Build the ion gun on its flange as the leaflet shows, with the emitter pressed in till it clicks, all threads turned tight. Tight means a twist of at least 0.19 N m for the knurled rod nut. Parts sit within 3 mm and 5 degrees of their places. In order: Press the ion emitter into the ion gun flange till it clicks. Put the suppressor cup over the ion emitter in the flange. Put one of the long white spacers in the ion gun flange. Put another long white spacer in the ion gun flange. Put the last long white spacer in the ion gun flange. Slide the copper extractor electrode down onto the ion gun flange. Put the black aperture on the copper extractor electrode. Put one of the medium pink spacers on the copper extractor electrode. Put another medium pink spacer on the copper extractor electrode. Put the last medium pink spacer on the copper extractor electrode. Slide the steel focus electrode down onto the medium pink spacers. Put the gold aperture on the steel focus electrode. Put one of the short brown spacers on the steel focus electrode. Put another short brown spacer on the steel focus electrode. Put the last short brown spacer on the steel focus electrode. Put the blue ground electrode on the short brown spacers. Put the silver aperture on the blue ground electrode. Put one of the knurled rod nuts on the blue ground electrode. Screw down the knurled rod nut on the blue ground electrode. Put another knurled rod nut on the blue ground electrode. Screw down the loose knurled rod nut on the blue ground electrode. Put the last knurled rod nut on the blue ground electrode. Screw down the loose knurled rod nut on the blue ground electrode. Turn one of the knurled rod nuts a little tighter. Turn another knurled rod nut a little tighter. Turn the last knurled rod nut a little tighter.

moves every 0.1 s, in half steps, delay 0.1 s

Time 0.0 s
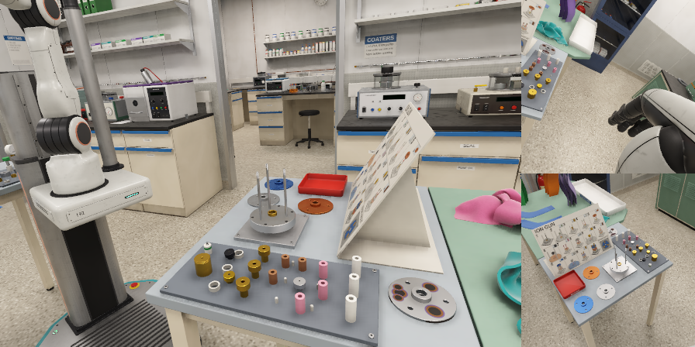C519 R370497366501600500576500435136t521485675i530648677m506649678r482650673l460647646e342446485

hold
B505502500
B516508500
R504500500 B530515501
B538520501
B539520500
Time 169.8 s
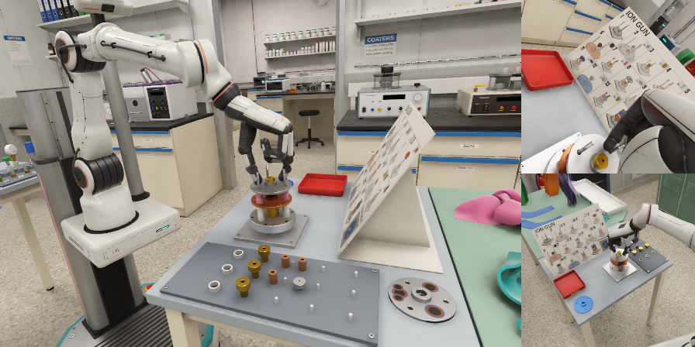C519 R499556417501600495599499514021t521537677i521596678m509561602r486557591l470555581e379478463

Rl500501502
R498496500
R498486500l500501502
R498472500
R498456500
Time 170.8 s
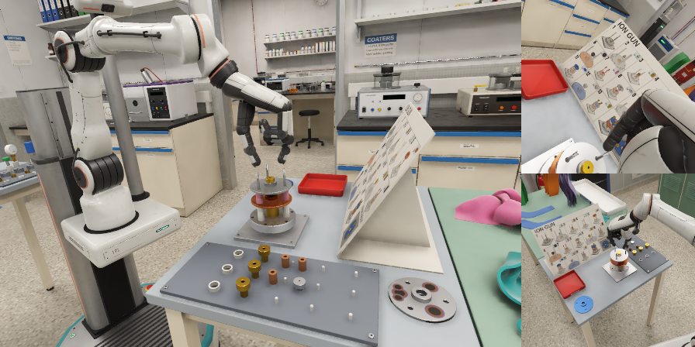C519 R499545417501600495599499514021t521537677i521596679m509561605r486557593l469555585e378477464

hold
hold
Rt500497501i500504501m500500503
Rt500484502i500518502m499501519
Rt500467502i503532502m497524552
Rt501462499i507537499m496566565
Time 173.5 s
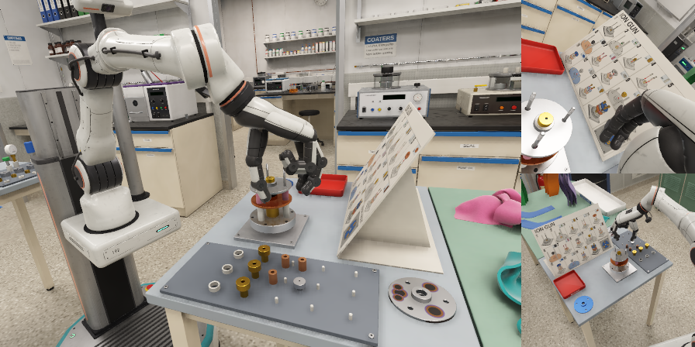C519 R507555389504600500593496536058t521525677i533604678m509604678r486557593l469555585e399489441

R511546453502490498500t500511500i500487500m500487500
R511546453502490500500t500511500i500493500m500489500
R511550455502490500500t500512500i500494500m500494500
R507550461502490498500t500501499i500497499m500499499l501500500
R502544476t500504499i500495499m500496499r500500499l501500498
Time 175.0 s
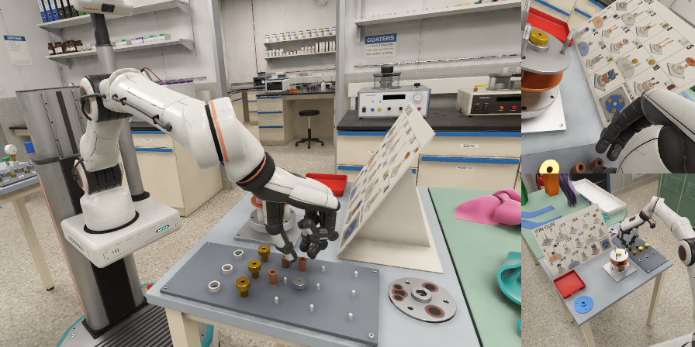C519 R511580373505600503588495548017t521547676i533585678m509585678r486557594l470556585e410507424

R498512500
hold
hold
Rt500502500i500497500m500498500
Rt500505500i500495500m500496500
Ri500495500m500496500
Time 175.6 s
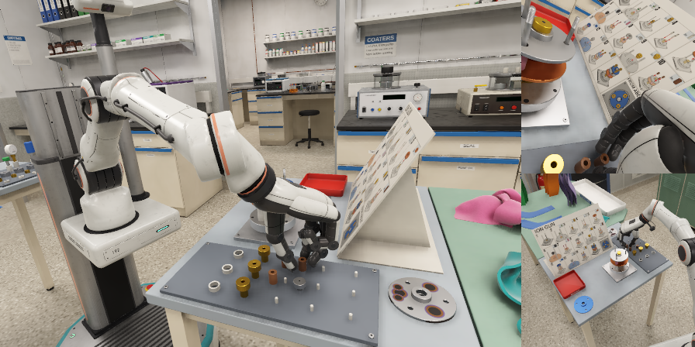C519 R512583373505600503588494548016t521548676i533585678m509585678r486557594l470556585e411507424

Rt500504500i500495500m500495500
Rt500501500i500495500m500495500
Rt500499500i500494500m500501500
Rt500505499i500498499m500499499r500500499l501500499
Rt501511497i499498498m500497498r500500496l501500496
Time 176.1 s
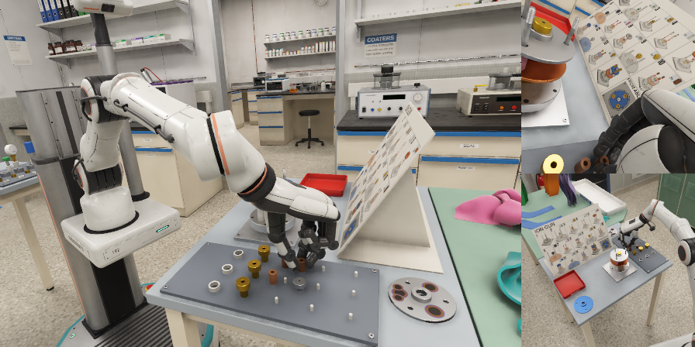C519 R512583373505600503588494548007t521550677i534577679m509580678r486557594l470556585e411507424

hold
Rt501508497r500500496l501501496
Rt500508498i499495499m499495499r500500496l501501496
Rm499495498r500500496
Rr500501496l500501497
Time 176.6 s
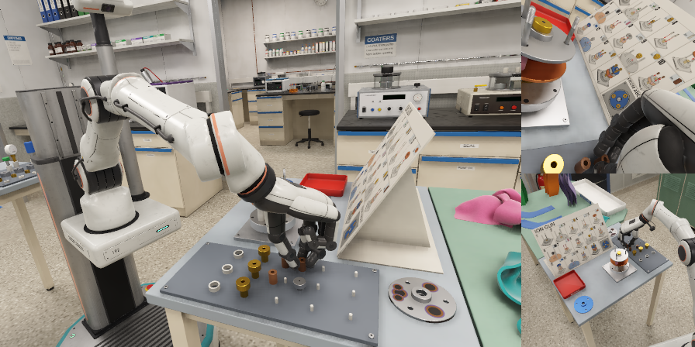C519 R512583373505600503588494548005t522553676i534579678m509581678r486557588l470557579e411507424

R498496502r500501496l500501497
R498486502
R498470504r500501496l500501497
R496448522
R493432545
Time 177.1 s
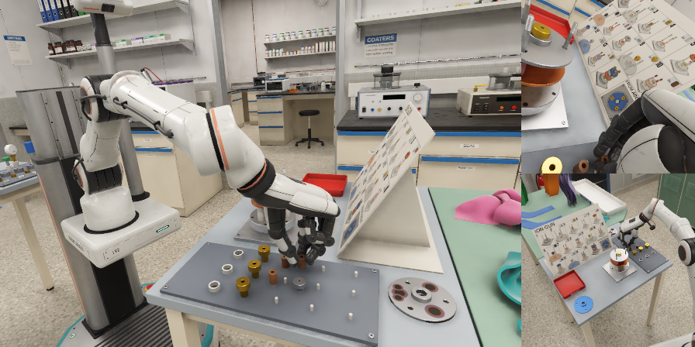C519 R512580373505600503588494547005t522553677i534578678m509580678r486558583l470558575e410507424

R492424561t500509497r499502498l500501498
R491422569t500510497i499495498
R489424571t501512496i499494498m500495498r499502499
R489424571502502500500
R489422571
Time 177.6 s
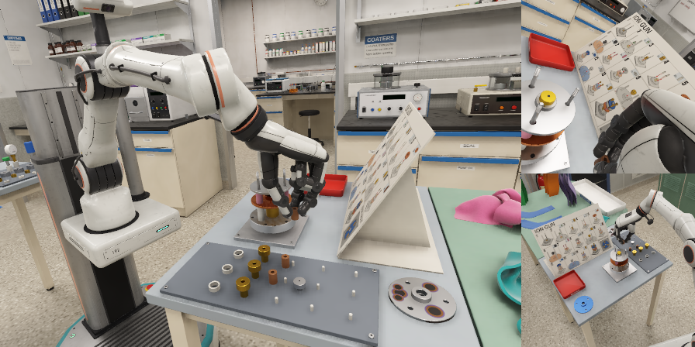C519 R510561389505600502588494547004t522553676i534577678m509580678r486560579l469560572e403494436

R489424573
R489438573500500502500m500494497
R489454573
R490474557
R493490537
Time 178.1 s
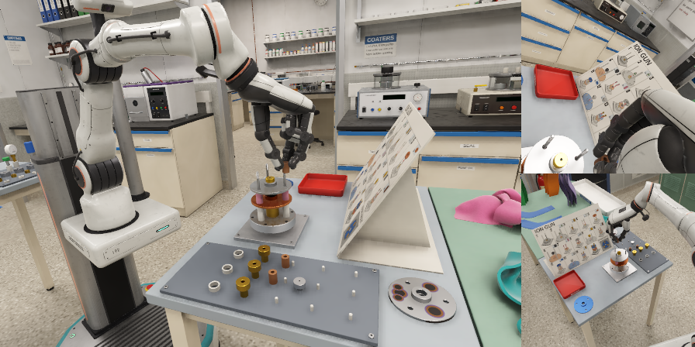C519 R507543409505600502589495546004t522554676i534577678m509580678r486561579l469560572e395485449

R497498516
hold
R496498500
hold
hold
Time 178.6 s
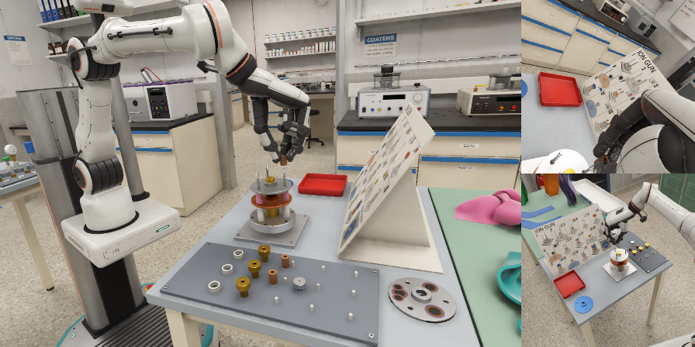C519 R507542414505600503588495546004t522554676i534577678m509580678r486561579l469560572e393483452

R498502500502500500500
R498506500
R498510500
R498508502
R498508502
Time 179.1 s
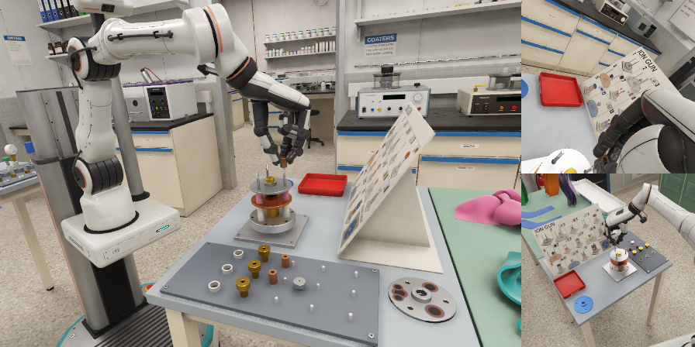C519 R507544414504600504588494546004t522554676i534577678m509580678r486561579l469560572e393484452

R498508500
hold
hold
hold
hold
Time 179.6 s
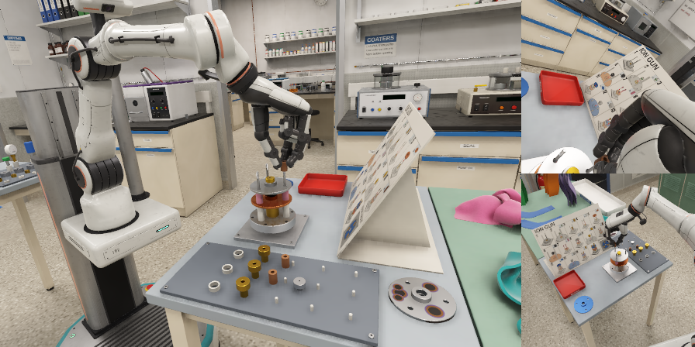C519 R507546414504600504588494546004t522554676i534577678m509580678r486561579l469560572e393484452

R496506500
R496518500
R498530500
R498538500
R498532502
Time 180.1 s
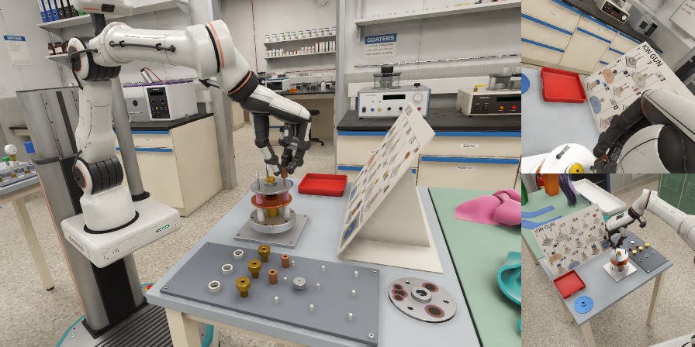C519 R507551414504600504588494546004t522554676i534577678m509580678r486561579l469560572e393484451

R496518500
R496506500
hold
hold
R498500500t500508498i498495498m500496499
Rt500503499i499498499m500499499
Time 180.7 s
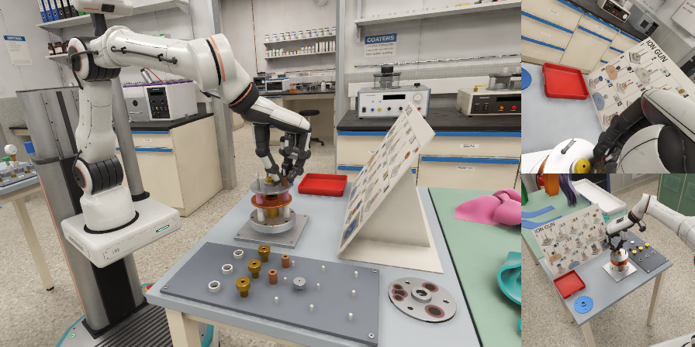C519 R507555414505600504588494546004t522553676i534577678m509580677r486561579l469560572e393484451

Rt500499500i500501500m500501500
Rt500499500
Rt500499500i500502500m500502500
Rt500498500i500503500m500503500
Rt500496500i500506500m500505500r500499502l500499502
Rt500496500i500506500r501496505
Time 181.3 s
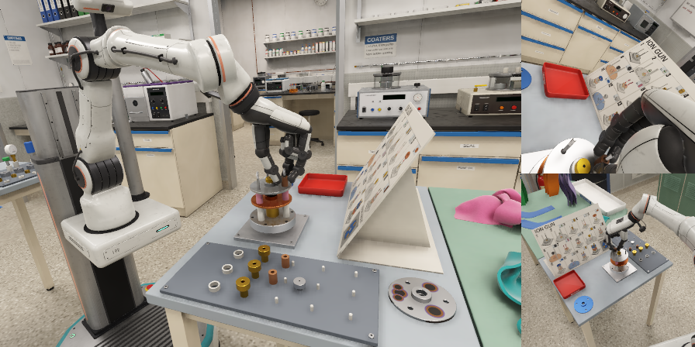C519 R507555414505600504588494546009t522551677i534580678m509582678r486561579l469560572e393484451

Rt500498500i500504500m500501500r500498508l501497507
Rr500499506l502496506
Rr500500504l501498507
Rr500500503l501499505
Rr500500503l500501504
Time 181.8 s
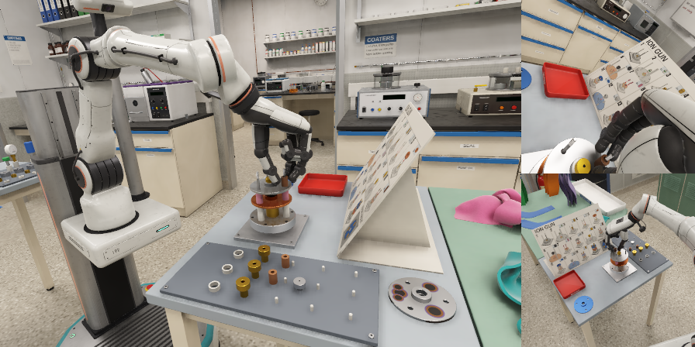C519 R507555414504600504588494546017t521547677i534586678m509585678r486558588l470555580e393484451

Rr500500503l501500503
Rr500500503
hold
R498486500r500500502
R498472500
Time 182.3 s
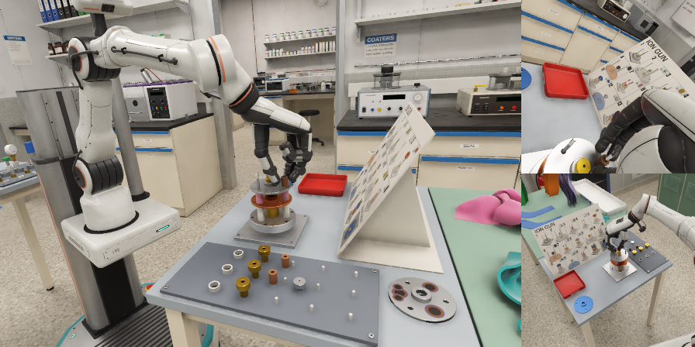C519 R507555414504600504588494546017t522547677i534586678m509585678r486558593l470555585e393484451

R496450500
R498434496500502500500
R497440480500506500500
R494458466500508500500
R493480454500512500500
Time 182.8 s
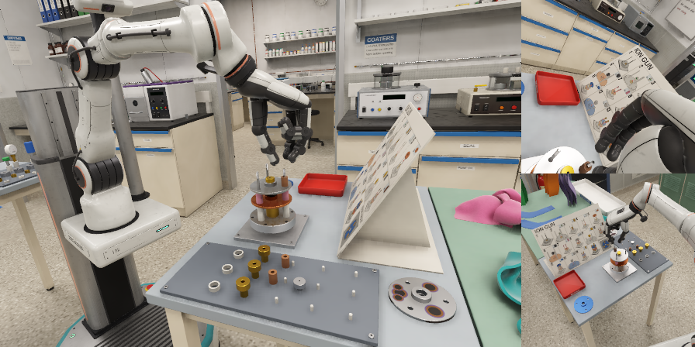C519 R507542411505600503590494544017t522547677i534586678m509585678r486557594l470555585e393484451

R492502448500514500500
R492534444500514500500
R494558444500514500500
R494574444498514500500
R492578442498514498500
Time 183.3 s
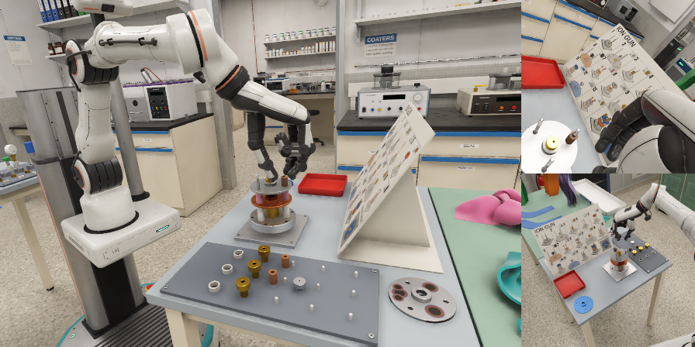C519 R505549396505600503595494532017t522547677i534586678m509585678r486557594l470555585e394485447

R490580441498516498500
R492576442498516498500
R492574446498514500500
R492568450498512500500
R495550464498510498500
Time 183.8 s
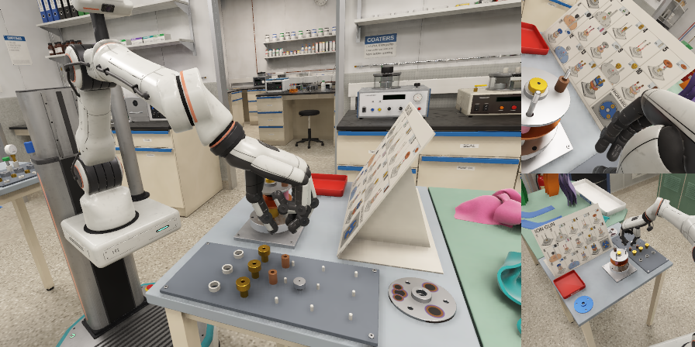C519 R504571381505600503598495518017t522547677i534586678m509585678r486557594l470555585e397489440

R496530478498506498500
R497510492
R498502498
hold
R498498502498500500500
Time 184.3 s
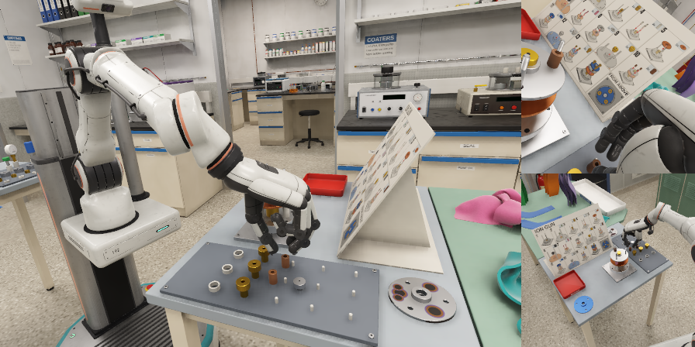C519 R504577376505600502599494515017t522547677i534586678m509585678r486557594l470555585e398491437

hold
R498500500
R498510500
R498522500
R498530500
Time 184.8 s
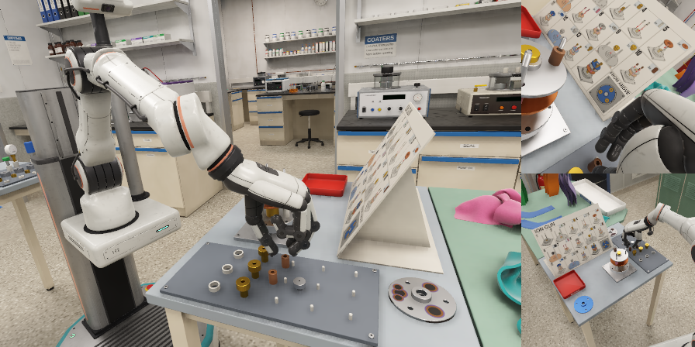C519 R503578376505600501599495515017t522547677i534586678m509585678r486557594l470555585e398491437

R500526500
R498514500
R498504502
hold
hold
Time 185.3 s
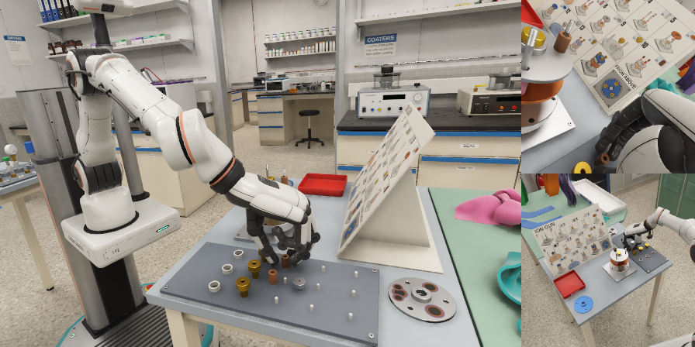C519 R504584376505600501599495515017t522547677i534586678m509585678r486557594l470555585e399492436

Rt500502500i500497500m500498500
Rt500505500i500494500m500496500
Ri500494500m500496500
Rt500505500i500494499m500495500
Rt500504500i500494499m500495500
Rt500499500i499499500m500499500
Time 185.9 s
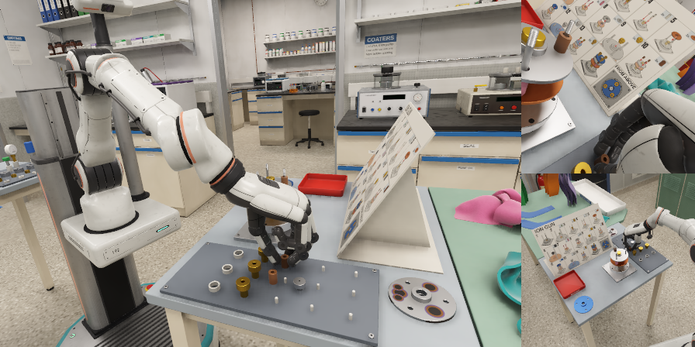C519 R504583376505600501599495515007t522552677i534580678m509581678r486557594l470555585e399492436

Rt500505498i499498499m500499499r500500499l500500499
Rt501511496i498496498m500498498r500500496l500500497
Rt501514496i499494498m499495498l501500496
Rr500500496l501501496
Ri499493498m499495498r500500496l501501496
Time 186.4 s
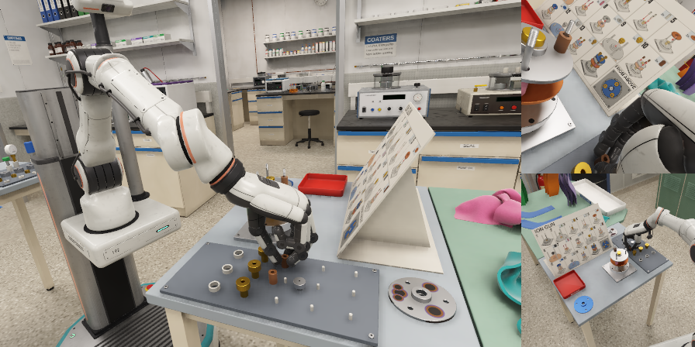C519 R504583376505600501599495515005t521553676i534579678m509580678r486557591l470555582e399492436

Rr500500496l501501496
Rm500495497r500501496l500501497
R498496500r499501496l500501497
R498486500
R498472502r499501496l500501497
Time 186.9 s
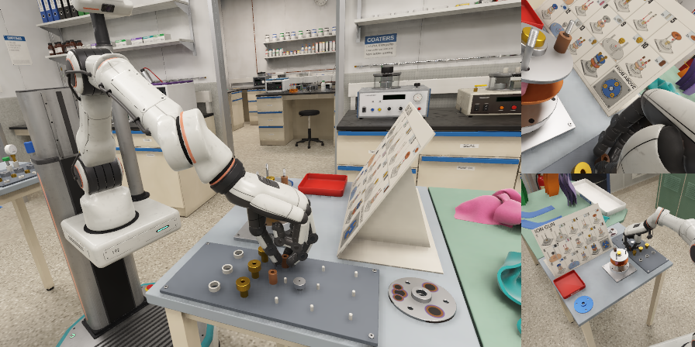C519 R504583376505600501599495515004t521554676i534578678m508579677r486558584l470557576e399492436

R495452516500502500500
R494436532
R492426551t502511496r500502498l500501498
R488426563
R489424571500502500500
